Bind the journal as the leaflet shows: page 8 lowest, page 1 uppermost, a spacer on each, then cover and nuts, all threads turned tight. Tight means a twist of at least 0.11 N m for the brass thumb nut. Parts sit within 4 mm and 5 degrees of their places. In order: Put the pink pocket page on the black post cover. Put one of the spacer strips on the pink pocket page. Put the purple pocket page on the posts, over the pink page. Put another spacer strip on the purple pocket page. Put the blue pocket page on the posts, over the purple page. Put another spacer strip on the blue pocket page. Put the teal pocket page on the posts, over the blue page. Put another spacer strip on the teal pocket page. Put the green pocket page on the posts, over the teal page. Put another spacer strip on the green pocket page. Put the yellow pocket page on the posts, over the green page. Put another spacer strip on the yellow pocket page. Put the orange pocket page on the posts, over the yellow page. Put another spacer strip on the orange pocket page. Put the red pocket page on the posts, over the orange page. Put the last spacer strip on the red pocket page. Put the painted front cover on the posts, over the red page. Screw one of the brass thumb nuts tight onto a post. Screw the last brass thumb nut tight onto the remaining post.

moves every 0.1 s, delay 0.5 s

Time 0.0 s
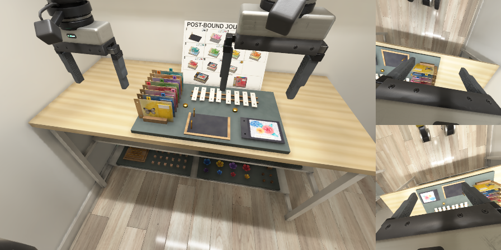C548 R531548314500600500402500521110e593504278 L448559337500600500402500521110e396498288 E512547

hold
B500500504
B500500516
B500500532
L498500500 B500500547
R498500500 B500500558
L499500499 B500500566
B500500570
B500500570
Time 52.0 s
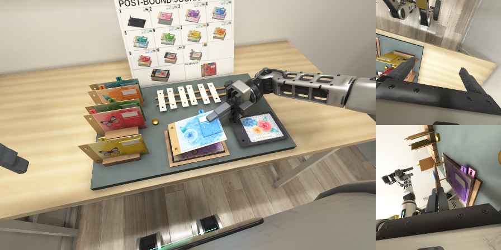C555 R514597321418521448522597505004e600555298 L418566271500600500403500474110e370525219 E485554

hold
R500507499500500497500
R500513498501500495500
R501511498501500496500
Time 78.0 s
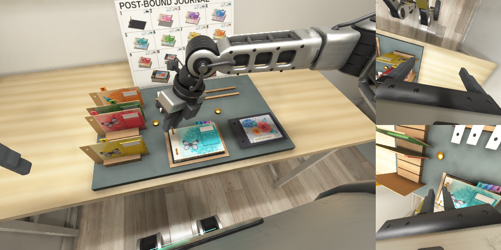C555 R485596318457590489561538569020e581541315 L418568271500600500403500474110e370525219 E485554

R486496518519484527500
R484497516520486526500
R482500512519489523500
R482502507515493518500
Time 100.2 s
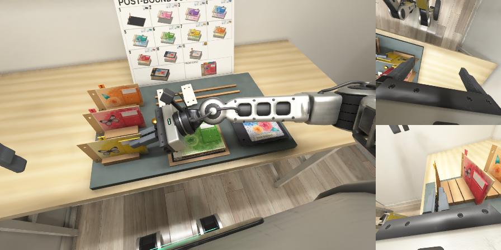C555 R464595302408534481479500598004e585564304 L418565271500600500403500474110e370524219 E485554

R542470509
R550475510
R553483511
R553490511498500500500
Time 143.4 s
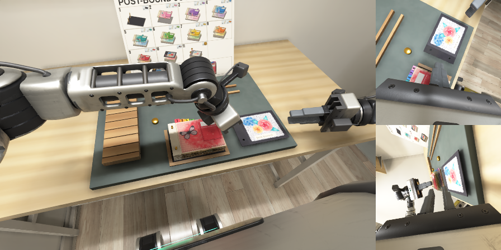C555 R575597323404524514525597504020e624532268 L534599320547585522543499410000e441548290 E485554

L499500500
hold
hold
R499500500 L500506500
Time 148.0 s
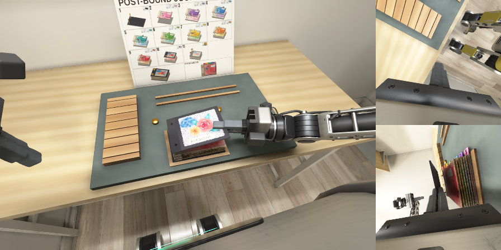C555 R517593314402516515517599503002e618537280 L429566276504600503545500411000e371525230 E485554

hold
hold
R500502499
R500504499
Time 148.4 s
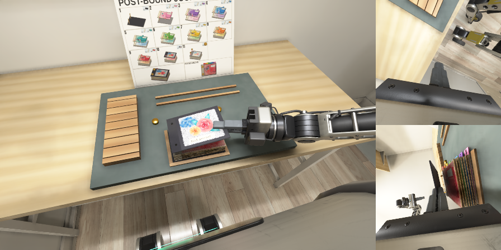C555 R517593314402516515517599503002e618537280 L419565271500600500545500411000e370526219 E485554

R500503499
hold
R500503500
R500505500
R500505500
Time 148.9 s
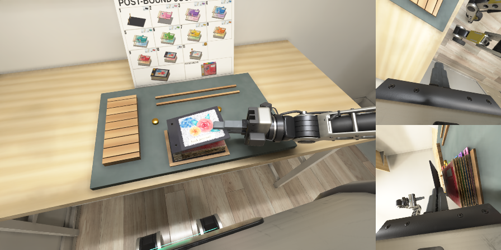C555 R517594314402516515517599503002e618537281 L418566271500600500545500411000e370526220 E485554

R500505500
hold
hold
hold
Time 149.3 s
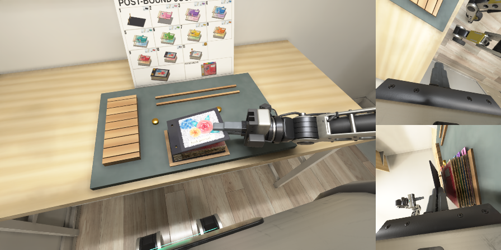C555 R517595314402516515517599503002e618538281 L418566271500600500545500411000e370526220 E485554

R500500500501500500517
hold
R500500500500500500500
hold
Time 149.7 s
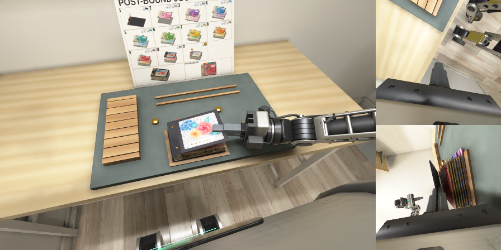C555 R517597314402516515517599503002e617539282 L418566271500600500545500411000e370526220 E485554

R503500499
R509500499
R517499498
R523499498
R524499498
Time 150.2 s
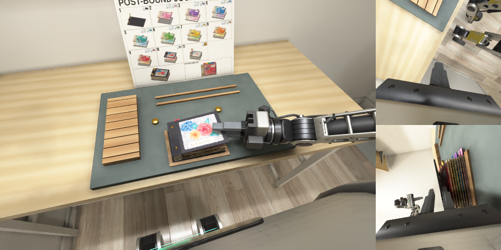C555 R517597314402516515517598504019e617539282 L418566271500600500545500411000e370526220 E485554

R520499499
R510497499500496497481
R500494498501490491500
R488492497502485486500
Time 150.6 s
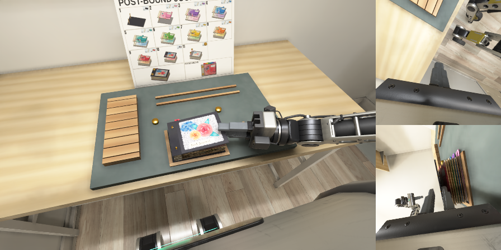C555 R523596313403516515517598504019e620536278 L418566271500600500545500411000e370526220 E485554

R478492496502480482500
R471494497503477479500
R462500498503475475500e472492553
R453505497503474474500e453485570
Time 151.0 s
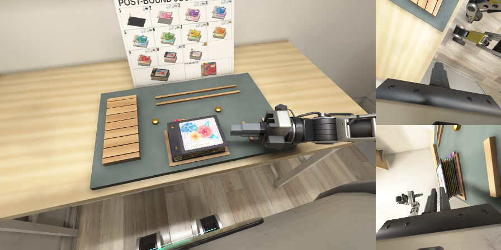C555 R528595313403522509522597506000e622533274 L418566271500600500545500411000e370526220 E485554

R448510498503477476500e438486572
R447513497503481481500
R455513497502489489500 L500500500
R467511497501496496500
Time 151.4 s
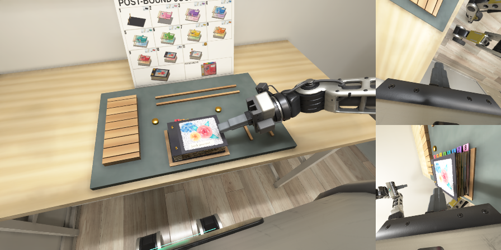C555 R515592311416550479546586521000e615532287 L418565271500600500545500411000e370526220 E485554

R483509497
R494506498
R499504499
R499502500
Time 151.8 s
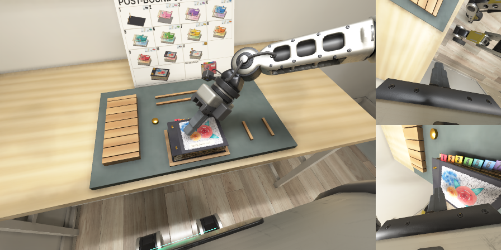C555 R494597310441571462560570539000e589527312 L418565271500600500545500411000e370525220 E485554

R499502501
R498502501
R497502502
R497501502
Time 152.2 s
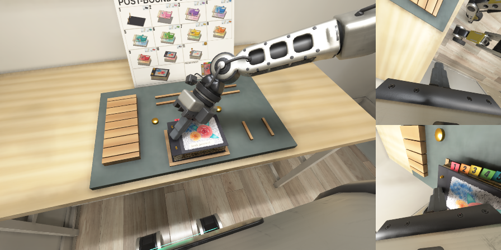C555 R490600310442572461560570540000e584528315 L418565271500600500545500411000e370525220 E485554

R500496502501499500500
R502490502503497500534
R501487504510490501500
R498487508518481502500
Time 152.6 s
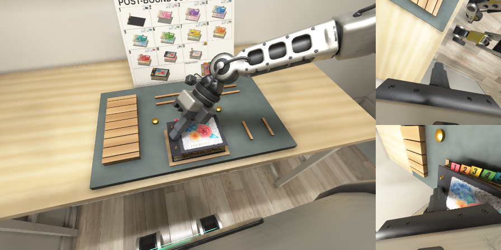C555 R489600310442572461560570540000e583528315 L418565271500600500545500411000e370526220 E485554

R493490512525472502500
R489494514529466502500
R486497516529462501500e470486509
R486500517527461500500e465489509
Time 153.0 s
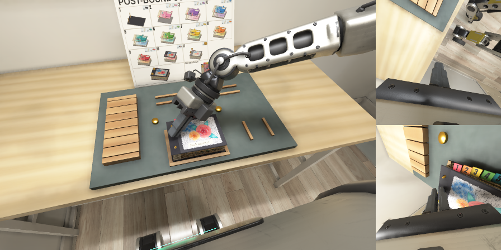C555 R489596311444574462556567548034e583526315 L418565271500600500545500411000e370525220 E485554

R485502517525460498500
R485503517523459497500
R486505517521457496500
R487507516519456495500
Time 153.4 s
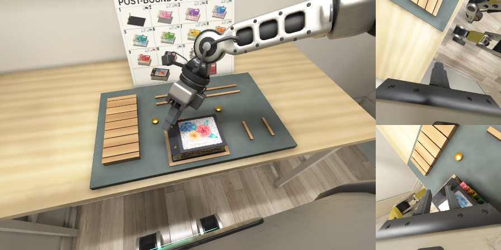C555 R485593317458586471520540589034e574520318 L418565271500600500545500411000e370525220 E485554

R488509515517456493500
R489511514515457492500e463498498
R491514513512461492500e467502497 Le500498500
R493516511509467493500e473508498
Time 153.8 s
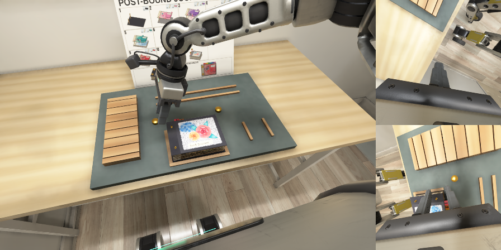C555 R479595325477596483462507592034e559519321 L418566271500600500545500411000e370526220 E485554

R495515506505480495500e481507498
R497511503502491498500e491507499
R499506501e498505500
hold
